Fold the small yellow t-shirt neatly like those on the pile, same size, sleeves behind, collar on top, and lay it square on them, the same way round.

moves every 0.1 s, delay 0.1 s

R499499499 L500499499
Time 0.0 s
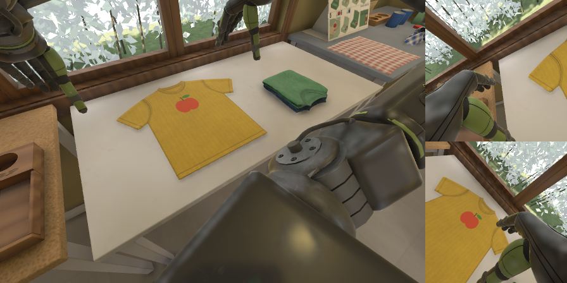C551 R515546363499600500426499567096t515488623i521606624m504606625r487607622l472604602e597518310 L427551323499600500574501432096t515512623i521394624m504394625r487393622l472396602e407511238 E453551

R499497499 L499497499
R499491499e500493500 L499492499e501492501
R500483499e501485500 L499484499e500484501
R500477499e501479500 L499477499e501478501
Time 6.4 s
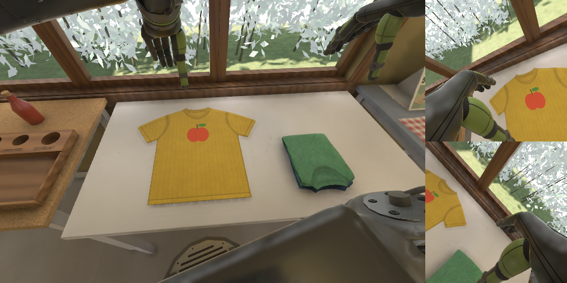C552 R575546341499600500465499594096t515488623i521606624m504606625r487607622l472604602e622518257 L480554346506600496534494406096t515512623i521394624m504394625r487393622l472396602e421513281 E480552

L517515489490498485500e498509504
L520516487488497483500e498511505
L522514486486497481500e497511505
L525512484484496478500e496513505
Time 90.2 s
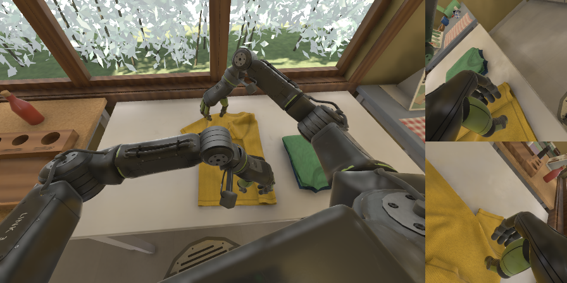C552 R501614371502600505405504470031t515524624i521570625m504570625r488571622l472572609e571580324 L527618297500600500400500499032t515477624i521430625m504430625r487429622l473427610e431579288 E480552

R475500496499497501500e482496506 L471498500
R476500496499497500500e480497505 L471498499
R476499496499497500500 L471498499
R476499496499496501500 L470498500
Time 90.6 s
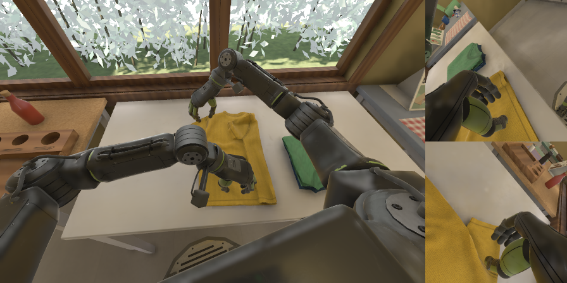C552 R490615370502600503406503465031t515524624i521570625m504570625r488571622l472572609e563579326 L515617298500600500400500499032t515477624i521430625m504430625r487429622l473427610e419579284 E480552

R476499496499496501500 L470498500
R476499496499497501500 L471498500
R476500496499497501500 L471498499e476494487
R478500496499497501500 L473498499
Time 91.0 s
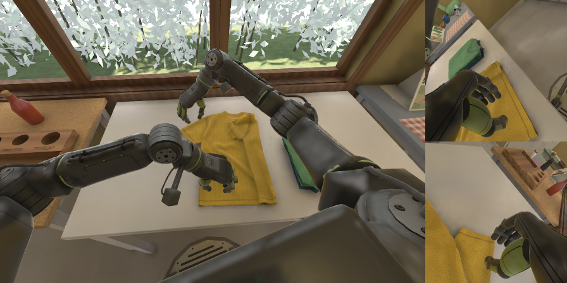C552 R480615368500600501408501460031t515524624i521570625m504570625r488571622l472572609e553578328 L502617298500600500400500499032t515477624i521430625m504430625r487429622l473427610e408578279 E480552

R486499497 L483499500
hold
L501499499
R501499499500500500500
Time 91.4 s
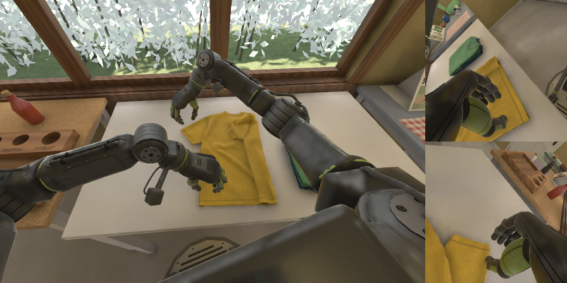C552 R475615368500600500409500458031t515524624i521570625m504570625r488571622l472572609e547577328 L496617298500600500400500499032t515477624i521430625m504430625r487429622l473427610e402577275 E480552

hold
Rt500504500i500496500m500496500r500496500l500496500 Lt500495500i500503500m500504500r500504500l500504500
R499501499500502500500 L499502499
R499504499500504500500t500501500i501500500m500499500r500496500 L499505499t500496500i500503500m500504500
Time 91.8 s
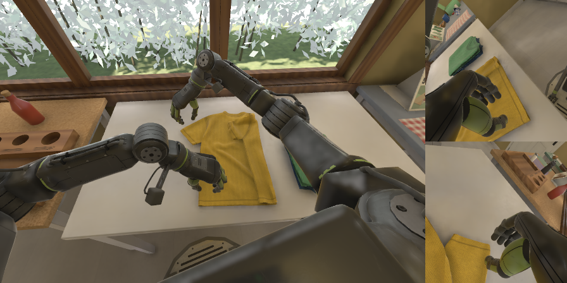C552 R475615368500600500409500458027t515526624i521568625m504568625r488569622l472570609e547577328 L496617298500600500400500499028t515475624i521431625m504432625r487431622l472429610e402577275 E480552

R500506499500506500500t500506499i500498499m500498499 L499507498t500498500i500500501m500501500
R499507499501507500500t500499500i500501500m500499500 L499508498t501492498i500503499m500502499
R498509500501508499500t500505499i500497500m500498500 L499509498t500498500i500501500m500501500
R498510499500509499500t501509498i500495499m500497499 L499510498t500502500i500501500m500500501
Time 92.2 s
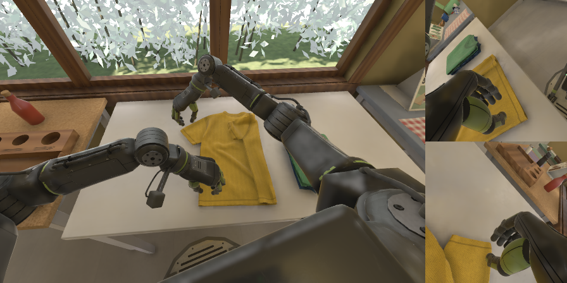C552 R475619368500600501406500467022t515529624i521567625m504566625r488566622l472568609e549580327 L496620298500600499400500499019t516469623i521434625m504435625r487433622l472431610e402578274 E480552

R498510499500509499500t501513496i500492498m500496498 L498511498501499501500m500499501
R499510499501509500500t499496501i500501500m500501500 L498511498
R499510499501510500500 L499511498
R498510499500509500500t499490503i500504502 L499511499
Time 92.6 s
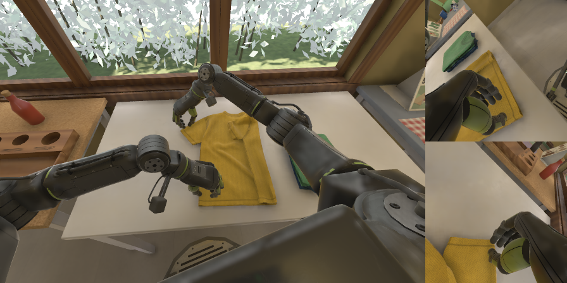C552 R474624368501600501402501481014t515535622i521563624m504564624r488566622l472568609e551583326 L495626297499600500400499498023t515472624i521434625m504434626r487433622l472431610e401581273 E480552

R498509499500508500500 L499509499
R498508499500507499500 L499508499
R499507499501506499500 L499507498
R499505499501505500500 L499506498
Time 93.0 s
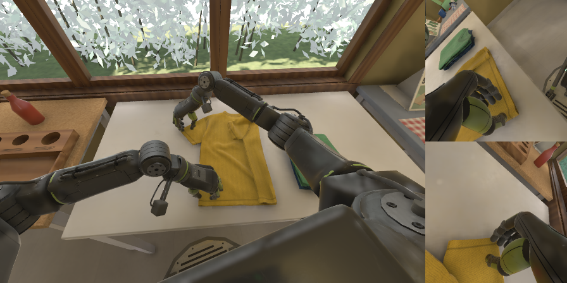C552 R473628368502600500400502492022t515528624i521566626m504566625r488566622l472568609e553586324 L494630297499600500400499498023t515472624i521434625m504434626r487433622l472431610e401583272 E480552

R500503500500503500500
L500500499
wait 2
L500500499
R500501499 L500501499
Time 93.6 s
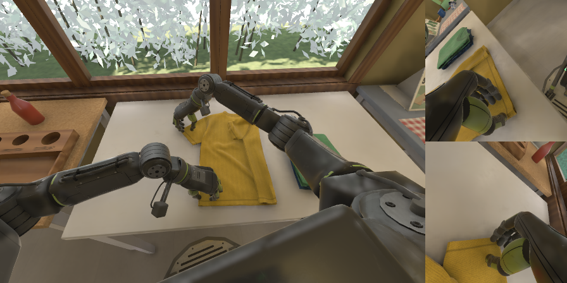C552 R473630368502600500400502497022t515528624i521565626m504566625r488566622l472568609e553587324 L494632297499600500400499498023t515472624i521434625m504434626r487433622l472431610e401584271 E480552

R500503499 L500502499
R500503498 L500502499
R500502498 L500502499
R500503499 L500502499
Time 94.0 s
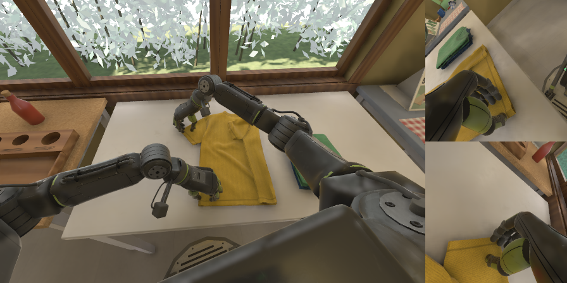C552 R473631368502600500400502497022t515528624i521565626m504566625r488566622l472568609e553588323 L494633297499600500400499498023t515472624i521434625m504434626r487433622l472431610e401585271 E480552

R500504499i500501500 L500503499
R501505499
R501504499m500501501 L499503500
Ri500502500
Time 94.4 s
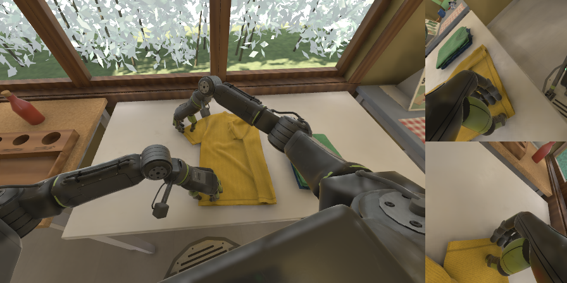C552 R473631369501600501400501497022t515528624i521564625m504565625r488566622l472568609e553588324 L494633297499600500400499498023t515473624i521435625m504435625r487433622l472431610e401585271 E480552

Lt500499501
L499502499
Ri500503501 Li500499501
hold
Rm500502501
hold
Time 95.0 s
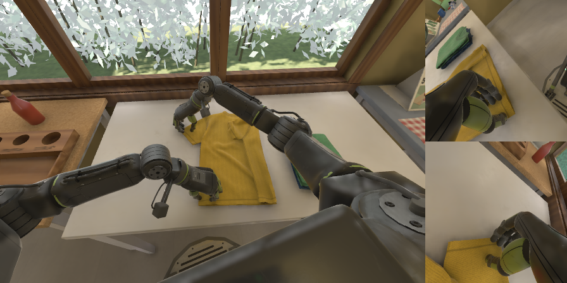C552 R472631369501600501400501497022t515528624i521565625m504565625r488566622l472568609e553588324 L494633297499600500400499498022t515472625i521435626m504434625r487433622l472431610e401585271 E480552

Ri500503501
Rt500505500i500497501m500496501r500495500l501495500 Lt500493500i500506500m500505500r500506500l500506500
R501504499500500501500
R501504499500500502500t500505500i500496500m500495500r500495500l500495500 Li500507500m500505500r500506499l500506500
Rt500505500i500494500m500494500r500495500l500495500 L500502500t500493499i500507499m500505500r500506499l500506500
R502504499499500501500t500505500i500494500m500494500r500495500l500495500 Lt500493499i500507499m500505500r500506500l500506500
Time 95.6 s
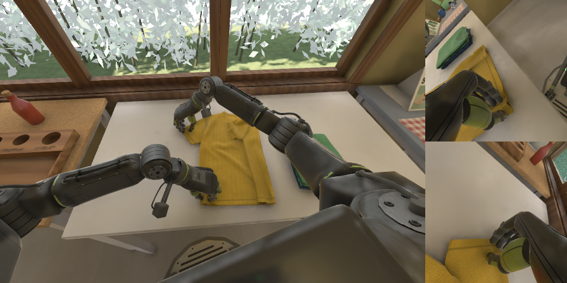C552 R472631369498600501400498497014t515532625i521562626m504561625r488561622l472563609e553589323 L494633297499600500400499498012t515466625i521440626m504439625r487439622l472438610e401585271 E480552

R502504499t500506500i500494500m500495500r500494500l500495500 Li500507500m500505500l500506500
Rt500506500i500494500m500494500r500494500l500495500 L499502499t500494500i500506500m500505500r500505500l500506499
Rt500507500i500494500m500494500r500494500l500495500 Lt500495500i500507499m500505500r500506500l500506499
R500503499t500507499i500493499r500494500l500495500 Lt500493500i500508498m500506500r500506500l500506500
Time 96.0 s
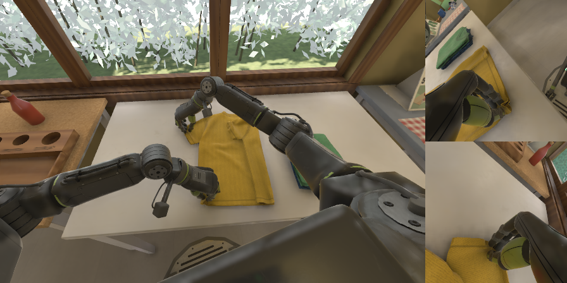C552 R473631369497600500400497497003t515536625i521554626m504554626r488554622l472556609e554589323 L494633298499600500400499498001t515462625i521446626m504445626r487446622l472446609e401585271 E480552

Rt500508499i500493498m500494499r500494500l500495500 Li500503499m500506499r500506500l501505500
Ri500497499m500499499l500495500 Lt500497498m500506499
Rt501512496i499493497m500498498 Lt501490497i499506498m500502499
Rt502520493i499489496m500496498 Lt502480494i499511496m500505498
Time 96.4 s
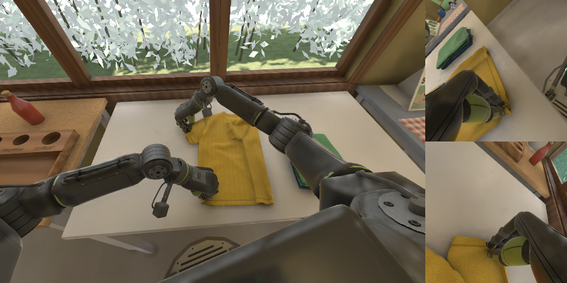C552 R473631369498600500400498497000t515539626i522552626m504549625r488547622l472550609e554589323 L494633297499600500400499498000t514462626i521449626m504450626r487453622l473451609e401585271 E480552

Rt503524490i498486495m500494498 Lt503472491i498514495m501507497
Lt503472490i498515494
Ri498488495 L499502499t503473490
R501503499
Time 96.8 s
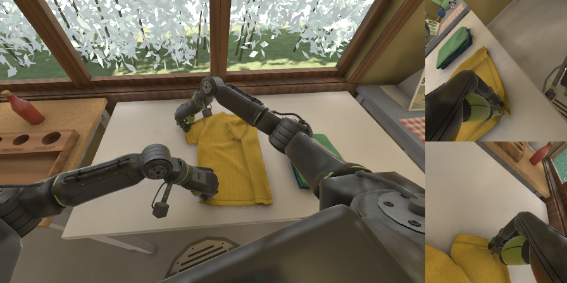C552 R473631368498600500400498497000t513546623i520550625m503548625r488547622l472549609e554589323 L494633297499600500400499498000t514459626i520449626m505450626r487453622l473451609e401585271 E480552

L499502499
Lm500506497
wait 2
R501500500 L499500500
R500497501 L500498500
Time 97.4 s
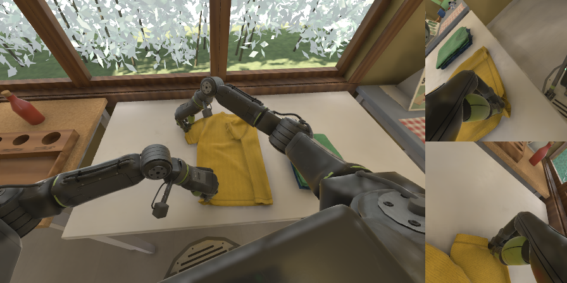C552 R473631369497600500400497497000t513546623i521550625m503548625r488547622l472549609e554589323 L494633297499600500400499498000t513455625i521451625m504451626r487453622l473451609e401585271 E480552

R499493502 L500497500
R499489503 L501495499
R499487503 L501493498
R498487503 L501493498
